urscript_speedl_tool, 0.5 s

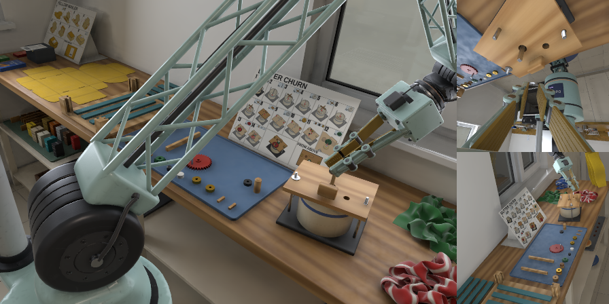R 302 481 746, -71 69 -13, 19 0 -98, 21. Base. Camera 716, 3 53 85, 100 -7 0

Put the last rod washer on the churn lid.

speedl(in_tool([0.110, 0.071, -0.122, 0.17, -0.45, 0.14]), a=5)
rq_move(238)
set_base([0.000, 0.000, 0.000])
